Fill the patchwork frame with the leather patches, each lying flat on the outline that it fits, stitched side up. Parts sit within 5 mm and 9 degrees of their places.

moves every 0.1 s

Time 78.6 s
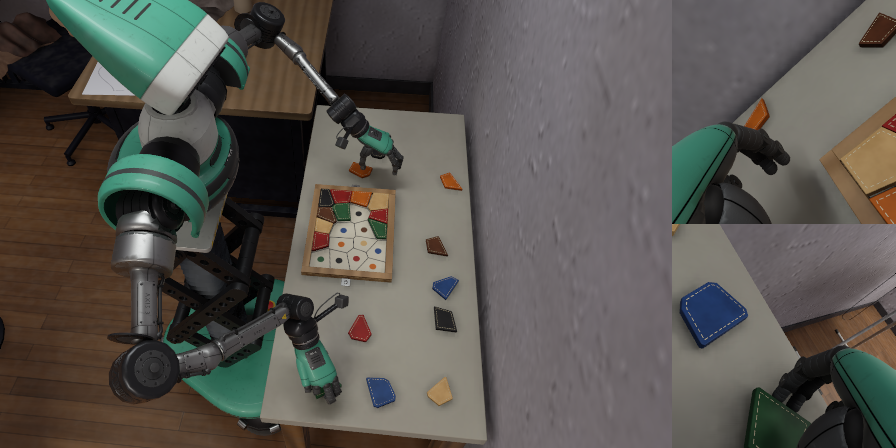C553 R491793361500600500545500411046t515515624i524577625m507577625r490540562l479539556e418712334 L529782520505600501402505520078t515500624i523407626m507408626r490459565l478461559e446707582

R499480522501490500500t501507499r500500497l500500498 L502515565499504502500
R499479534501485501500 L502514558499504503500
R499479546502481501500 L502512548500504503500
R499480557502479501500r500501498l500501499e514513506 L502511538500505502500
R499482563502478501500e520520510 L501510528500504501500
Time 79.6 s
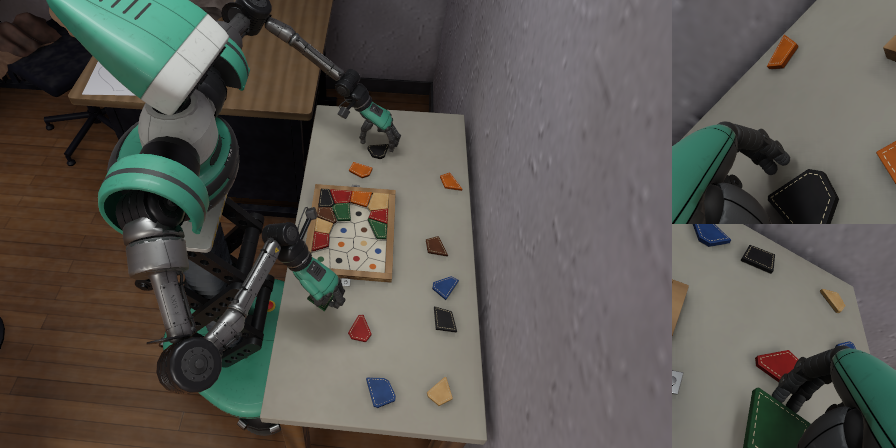C553 R490779412494600503589506455046t515514624i524576626m507576625r490541557l478541552e434729345 L530791552500600500405501530078t515500624i523407626m507408626r490460566l478461559e439701586

R499507564501478502500e531527533
R499510561501478502500e528521532
R499511553501478502500e522515527
R499511543501480501500e516511522
R499510530501483501500
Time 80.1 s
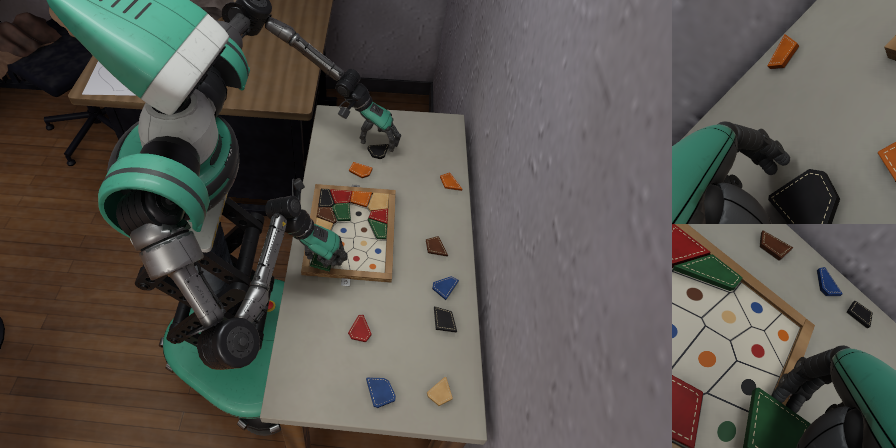C553 R490784441490600500599510491046t515515624i524576626m507576625r490541557l478541552e447739360 L530791552500600500405501530078t515500624i523407626m507408626r490460566l478461559e439701586

R499508519501488501500
R500505510501493501500
hold
R500500501500499500500
hold
hold
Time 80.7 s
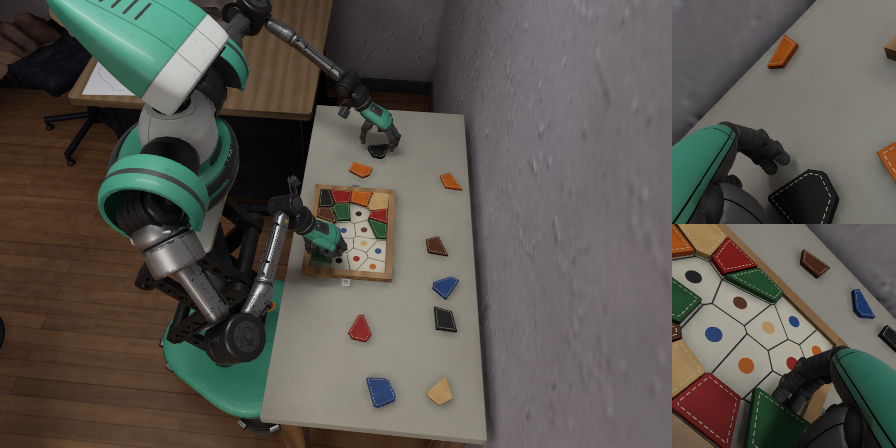C553 R489786446489599499599511503046t515515624i524576626m507576625r490541557l478541552e448740362 L530791552500600500405501530078t515500624i523407626m507408626r490460566l478461559e439701586

R499504500
R498508500
R498511500
R499511499
R499509499
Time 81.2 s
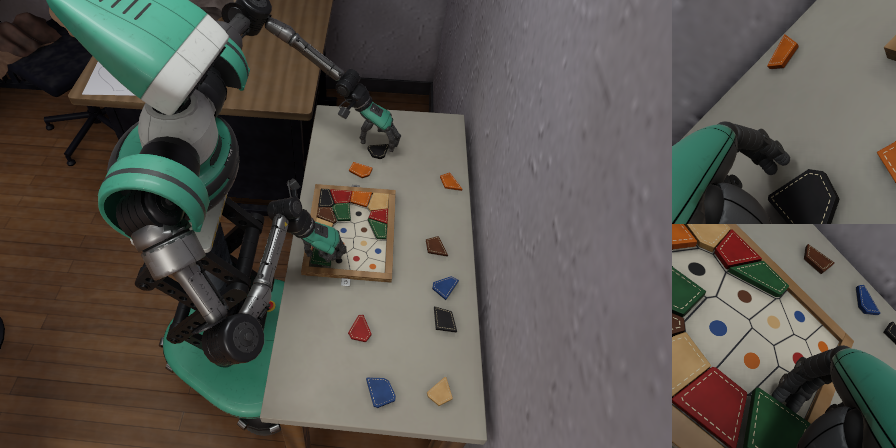C553 R489789446489599499599511503046t515515624i524576626m507576625r490541557l478541552e447741362 L530791552500600500405501530078t515500624i523407626m507408626r490460566l478461559e439701586

R499505500
R499502500
R498500500
hold
R498500500
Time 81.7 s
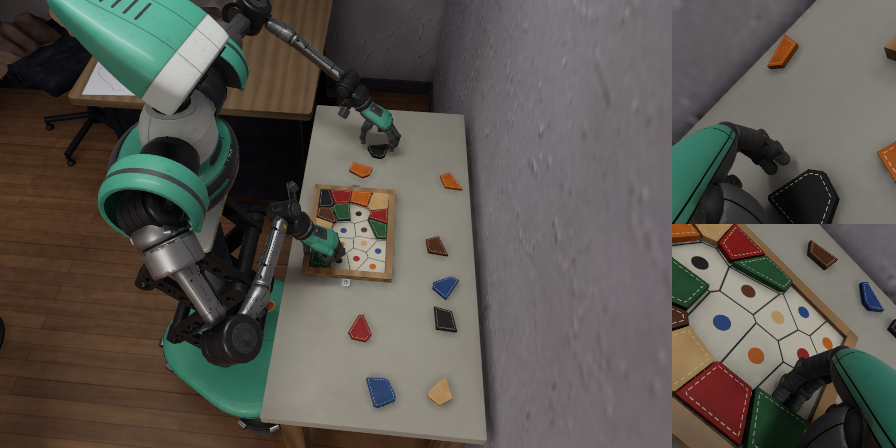C553 R488791446489599499599511503046t515515624i524576626m507576625r490541557l478541552e446742362 L530791552500600500405501530078t515500624i523407626m507408626r490460566l478461559e439701586

hold
hold
R500500500
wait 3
Le497503500
hold
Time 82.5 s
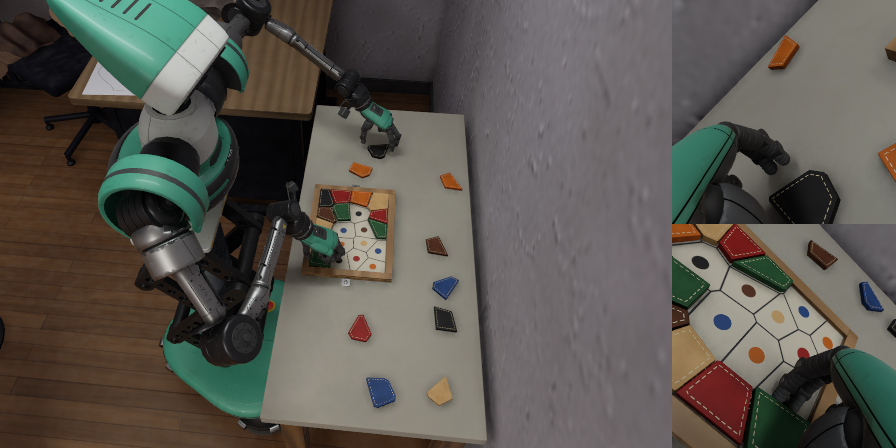C553 R488791446489599499599511503046t515514624i524576625m507576625r490541557l478541552e446742362 L530791552500600500405501530078t515500624i523407626m507408626r490460566l478461559e439701586

Le496506500
hold
Le495507500
hold
Le494508500
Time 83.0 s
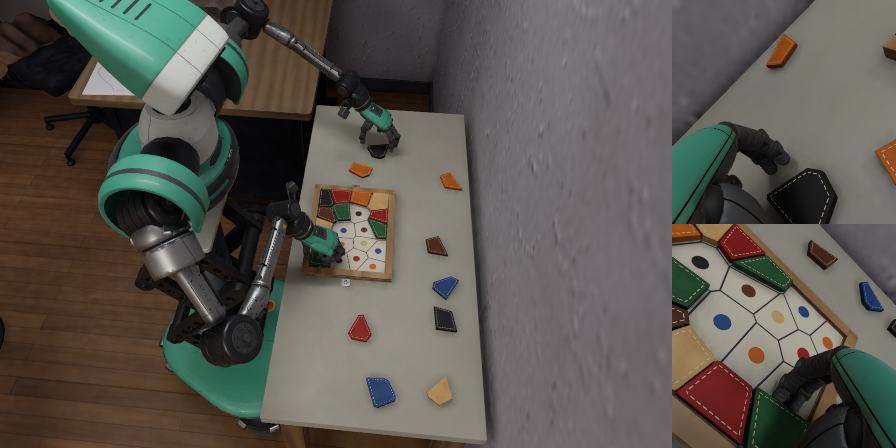C553 R488791446489599499599511503046t515514624i524576626m507576625r490541557l478541552e446742362 L530791552500600499405500530078t515500624i523407626m507408626r490460566l478461559e437704586

Le496510499
Le494512499
Le492512499
Le491517498
L500499501e489522496
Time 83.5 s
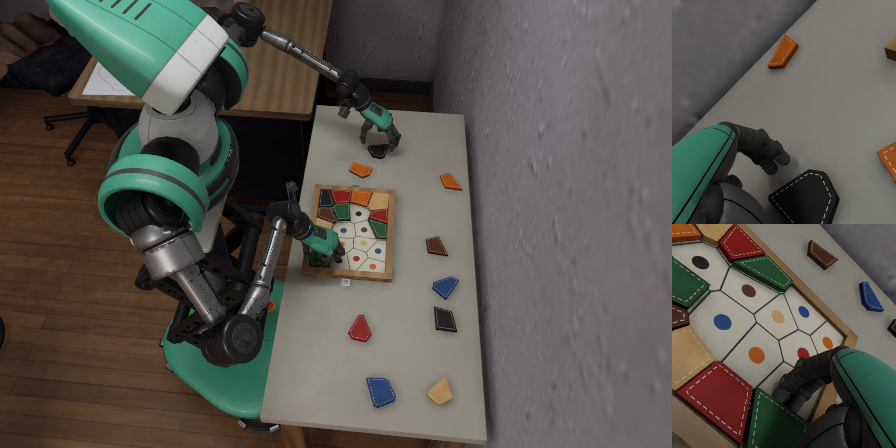C553 R488791446489599499599511503046t515514624i524576625m507576625r490541557l478541552e446742362 L530791552500600499405500530078t515500624i523407626m507408626r490460566l478461559e434710585

Le487528494
Le486532491
L500500501501500500500e490528491
Rt502508500i499497500m500497500r500501500 Le495513495
L500500500
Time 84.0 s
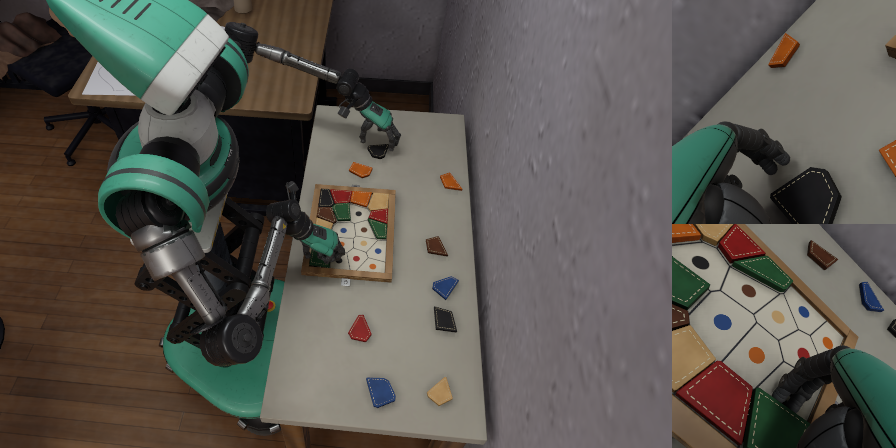C553 R488791446489599499599511503046t516515624i524576626m507576625r490542557l478541552e446742362 L530791552500600500405500530078t515500624i523407626m507408626r490460566l478461559e429722582

hold
hold
hold
Rt500504500i500498500m500498500 L500505498t500495500i500503500m500505500
R500499500t500501500i500499500m500499500 L499511496501500501500
Rt500499500i500501500m500501500 L499513497t500495500m500505500
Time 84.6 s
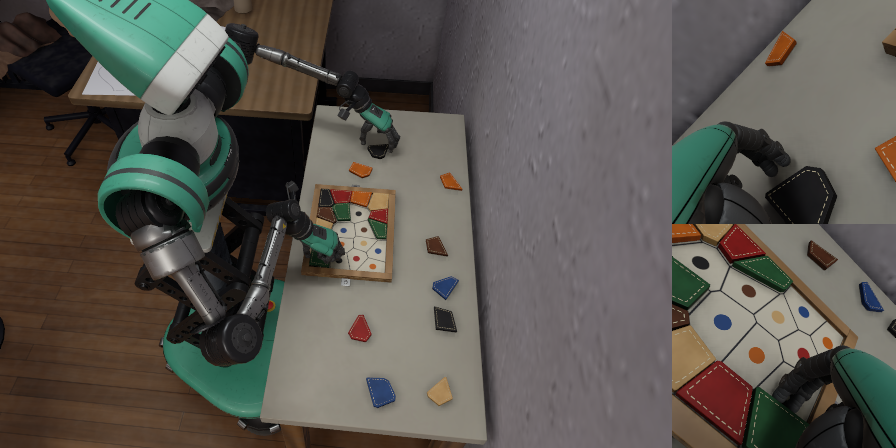C553 R488791446489599499599511503047t517514625i524577626m507576626r490542558l478541552e446742362 L530793552500600501405499530071t515496624i523409626m507411626r490460566l478461559e429723581

R500498500t500499500i500502500m500502500 L500508498t500495500i500503500m500505500
R500493500t500498500i500503500m500503500 L500504500t500495500m500505500
R501487499t500497500i500503500m500503500 L500501500i500503500m500505500
R508483496500499499500t500493500i500508500m500508500r500500502l500500502 Lt500496500i500503500m500505500
R516481491t499495500r500500504l500500503 Lt500496500i500503500m500505500
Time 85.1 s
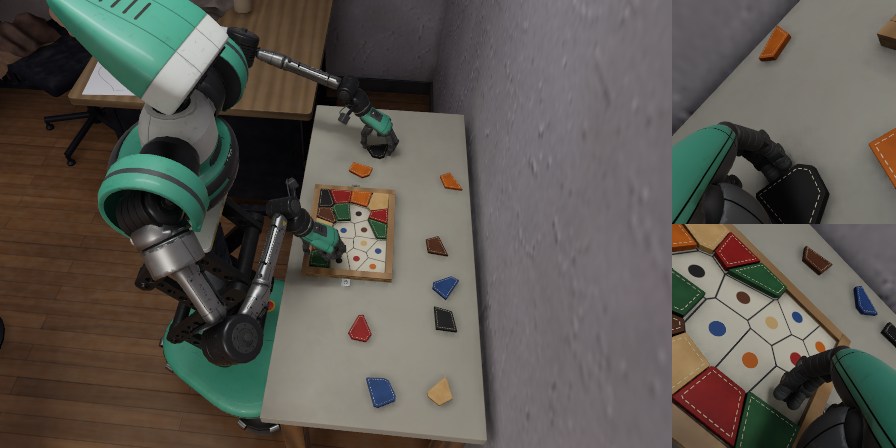C553 R489787446489599499599511504056t517510625i524582626m507581626r490542558l478541553e447740362 L530795551499600501405499530061t515491624i523413626m507417626r490460566l478461559e429725580

R529480484500499499500m500505499r500499503l500499503 Lt500501500i500503500m499500500
R539480477500499499500t499500499r500500502l500500503e508481487 Li500503500
R548486472500499498500r500500502e507479486 Li500503500
R553491470500499498500r500500502l500500502 Li500504500
R556496469500499498500r500500502
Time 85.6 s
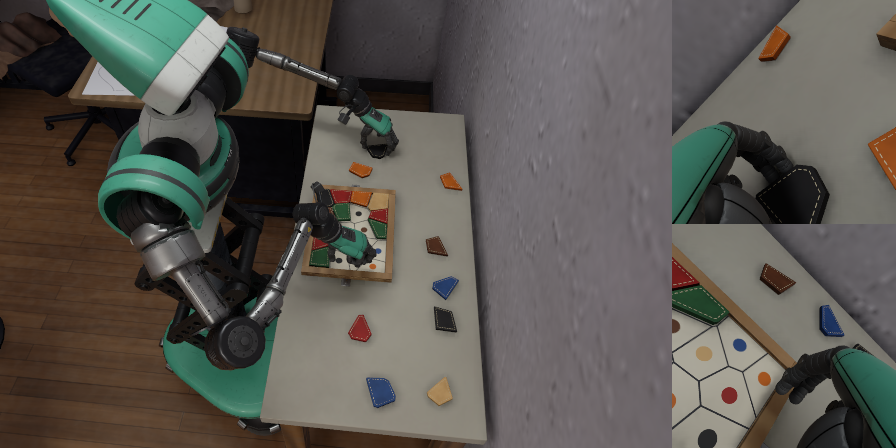C553 R506780436491600499600509505063t516508624i524586626m507586625r490542562l478541557e450732356 L530796551499600501405499530061t515492624i523417626m506417625r490460566l478461559e429725581

R556499468500499497500i500500499r500500502 L500499500t500499500i500499500m500501500
R556505468501499497500r500500502l501500501 L500496500t500494500i500501500m500503500r500500499l501500499
R555511468501498497500 L500491499500499500500t500491500i500502499m500504499r500500497l501500497
R556514469r500499501e511495506 L498485493500495500500
R555515469500499497500r500499501l500499501e515495510 L495482485500490499500i500504500m500504499r500500497
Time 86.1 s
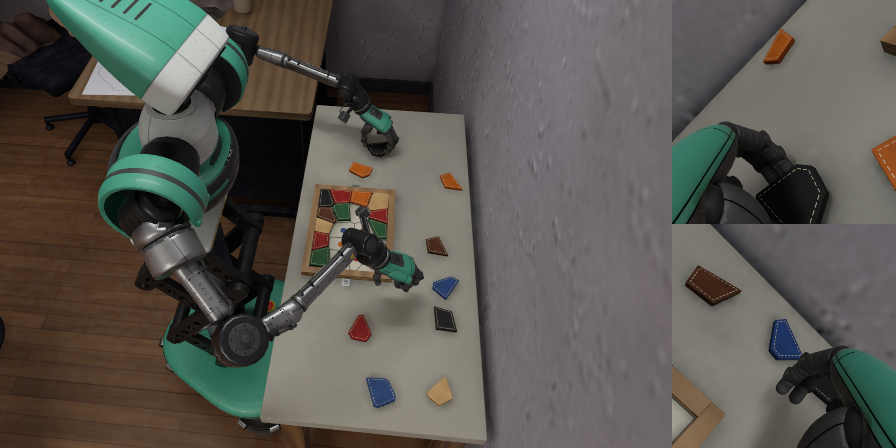C553 R534781420495600500600505508063t516508624i524586625m507586625r490542565l478540558e454729356 L530793551499600501404499529058t515491624i523417625m506418625r490460564l479461558e429723581

R556514469500499497500 L492480474499482498500r500500497l500500498
R553515469500498497500r500499501 L489480465499474498500l500500498
R546513473l501499501 L487480453500469497500r500500497l500500498
R537512479500499497500 L486480445500467497500l500499498
R525510486l501500500 L484483439500466497500
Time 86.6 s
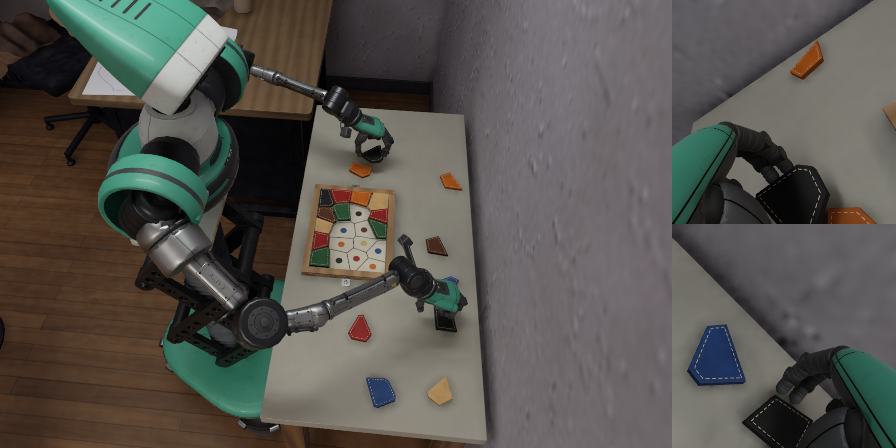C553 R560788406498600500599502510063t516508624i524586625m507586625r490540566l478539560e462727364 L525784534503600501400503491058t515491625i524418626m506418625r490460560l479460554e426737573

R515508492 L484488438500465497500r500499498l500499498
R506504497 L484495437501465497500
R502502500 L484501437502466497500
L484507439502467498500r500498499
L486511444502467498500e518525421
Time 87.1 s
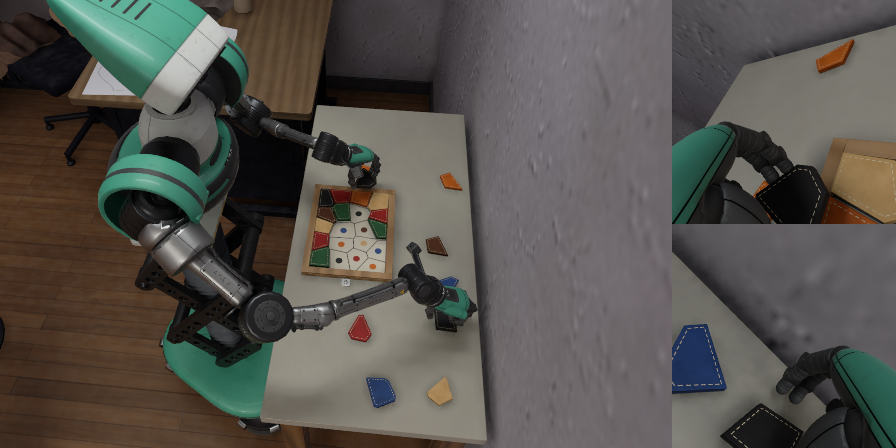C553 R566790402500600500599500510063t516508624i524586625m507586625r490540566l479539560e464728367 L517781502508600506426510433058t515491625i524418626m506418625r490459558l478459552e437759541

L489511454502469499500e498521410
L491511465502472499500e483514408
L492509476502478500500e482504427
L495507485502485500500e490498454
L498504494502492500500e496497477
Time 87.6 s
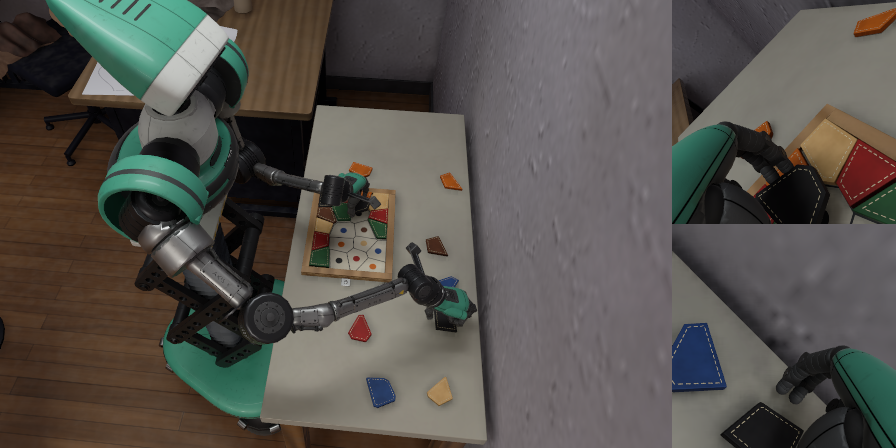C553 R566790402500600500599500510063t516508624i524586625m507586625r490540566l479539560e464728367 L512785486506599512460513409058t515491625i524418626m506418625r490458557l478459552e433765505

hold
hold
L500500500
hold
L500501498500501500500
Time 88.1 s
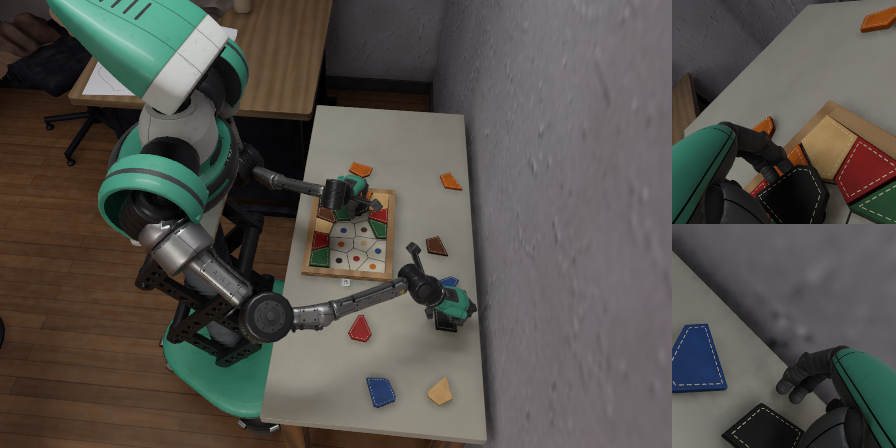C553 R566791402500600500599500510063t516508624i524586625m507586625r490540566l479539560e464728367 L512786485505599514464515408058t515491625i524418626m506418625r490458557l478459552e433764503

L501505496499504499500e500501505
L501506495499505499500e500501507
L500504497e501501506
hold
hold
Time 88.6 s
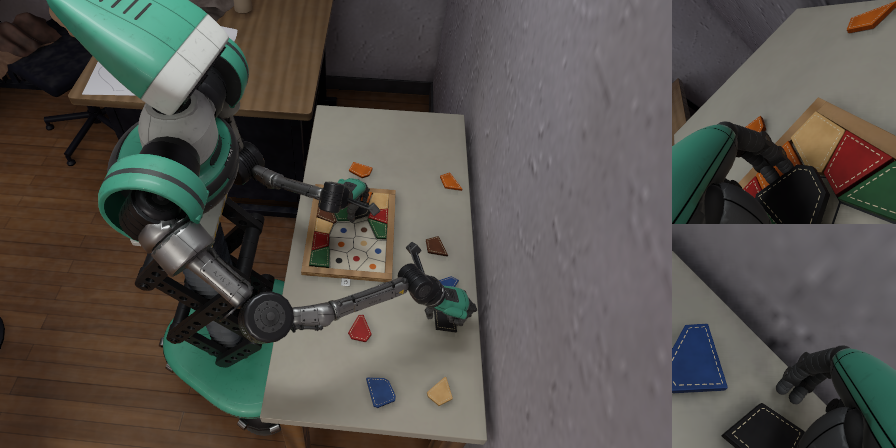C553 R566791403500600500599500510063t516508624i524586625m507586625r490540566l479539560e464728367 L512788483507599513460514410058t515491625i524418626m506418625r490458557l478459552e433765505

hold
hold
L500504500501500500500
L500508500e503500505
L500508499e505500508
L500505500e506500508
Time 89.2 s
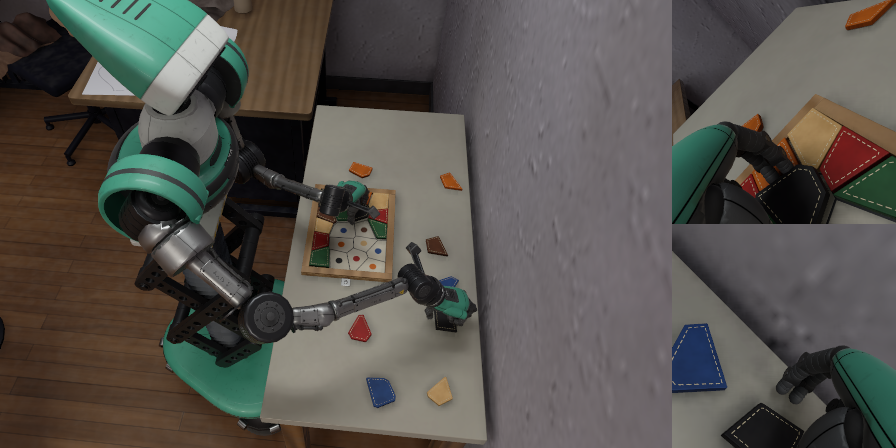C553 R566790402500600500599500510063t516508624i524586625m507586625r490540566l479539560e464728367 L512790483507599514460515410058t515491625i524418626m506418625r490458557l478459552e434765506

Lt501492500
hold
hold
R499505498t499507500i500494500m500495500 Lt500496500i500502500m500502500
R499511497 L500499500t499500500i500501500m500501500
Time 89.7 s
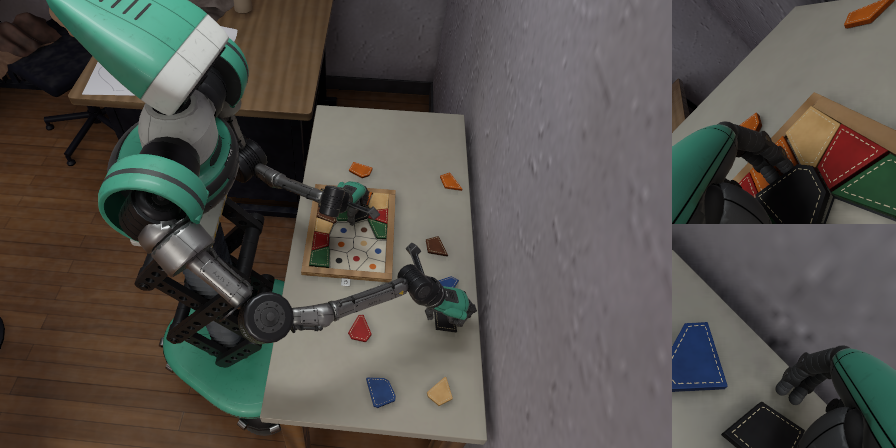C553 R566791402500600500599500510061t515509624i524585625m507585625r490540566l479539560e464728367 L512791483507599514460515410058t516490625i524418626m506418625r490458557l478459552e435765507

R499513497i500494500m500495500 Lt500501500i500499500m500499500
R500509499t500504500i500495500m500495500 L500498500t500502500i500498500m500498500
Rt500504500i500495500m500495500 L500493500t500502500i500497500m500497500
Ri500496500m500495500 L501487500t500503500i500497500m500497500e500499495
Rt500504500i500496500m500495500 L507482499500503500500i500496500m500495500r500501502l500500502
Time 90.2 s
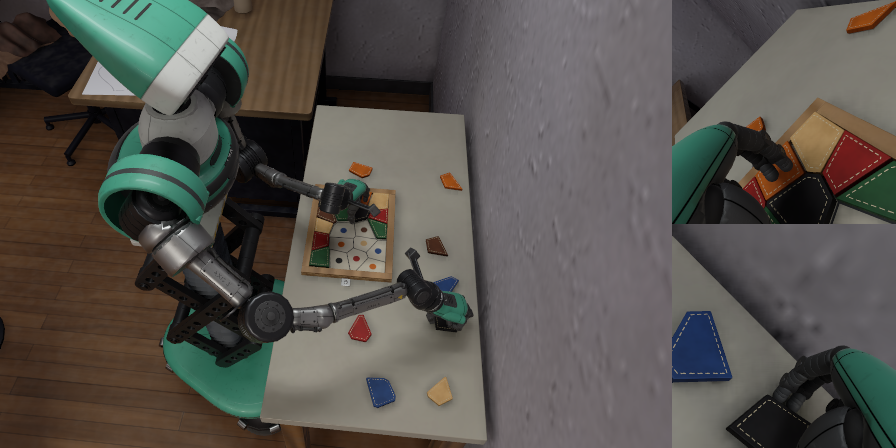C553 R565795402500600500599500510046t515516624i524577625m507577625r490540566l479539560e464729368 L513788483507599513460515410064t515494625i524415626m506415625r490458557l478459552e435765507

Rt500499500i500501500m500495500 L515481497499507500500
Rt501502500i500500501m499500500 L527481494498513501500r500502506l501502505e525495506
Rt501508499i500498500m499498499r500500498l500500498 L538484492497517502500l501501504e532493509
Rr500500497 L548489490497521502500r500500504l500500503e536490510
Ri500496499m500496499r500500497l501500497 L554495488497523502500r500500502l500500502e534488506
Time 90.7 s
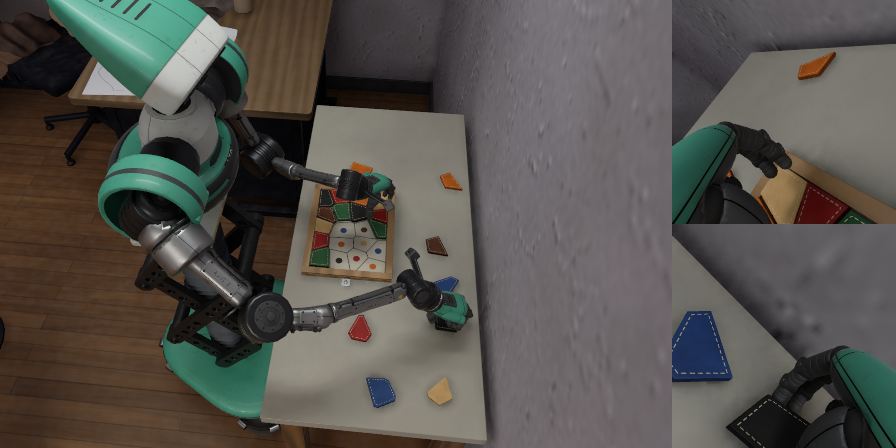C553 R565795402500600500599500510044t515517624i524576625m506576625r490540564l479539558e464729368 L530780479506599508437510423069t515495625i524412626m506411625r490459564l478460557e447762508

R500496500r500500497 L557498488497523502500r500500502l500500502e533486502
R499491501t500507500r500500497l501501498 L557500487497523502500e534483501
R493484505r500500497l500500498 L556500487497523502500r500500502e539478509
R485481510 L554499487497523502500e543472516
R473479519500499502500t500507499r500501497l500500498 L547499490497522503500e539471519
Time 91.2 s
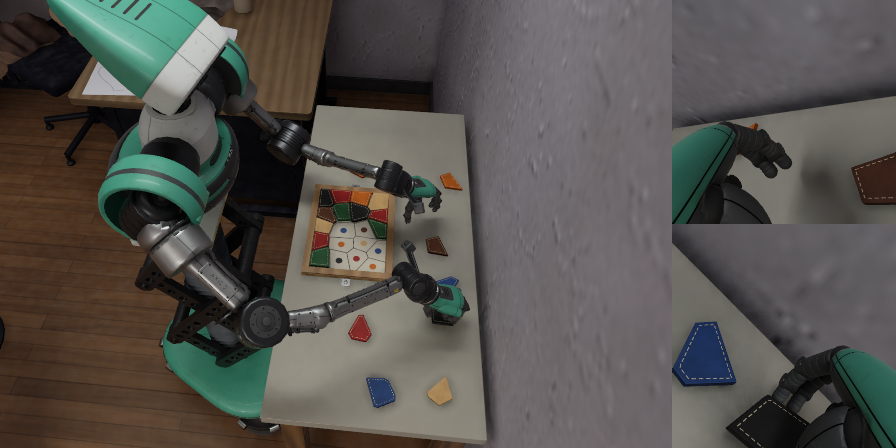C553 R561789404500600500599500510043t515517625i524576625m506576625r490540560l479539555e462728365 L557780473503600502412503453069t515495625i524412626m506411625r490460566l479460559e466752512

R463479526500499504500 L537500492498520503500e529475513
R454479533500499504500 L524502495498516502500
R448481536499499504500r500501499l500501499e489497486 L514503496499511500500
R445484538499499505500e491498490 L506503498499505500500
R445490538500499505500e494501495
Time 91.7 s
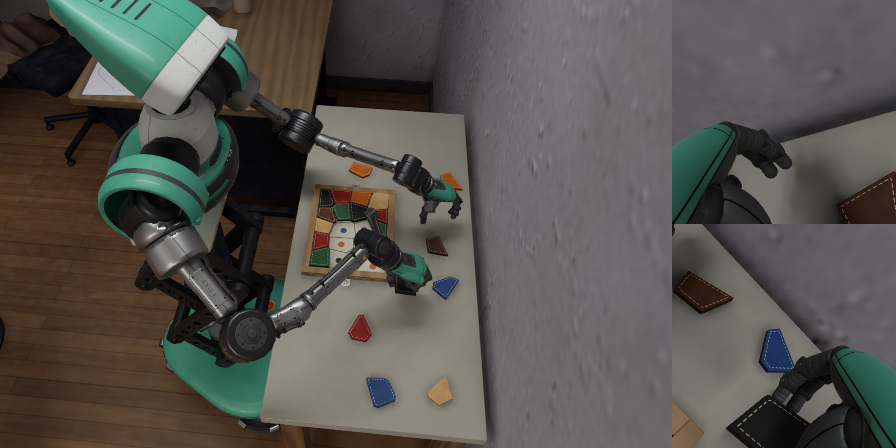C553 R538780421494600499599506512043t515517624i524576625m506576625r490541558l478541553e456727358 L567781471500600500404500471069t515495625i524412626m506411625r490460566l479460559e474744514

R446497538500498505500t499507499i499497500r499501499l500501499
R446503538500498505500
R446507538499499505500
R447510537499499505500
R454511532500499505500
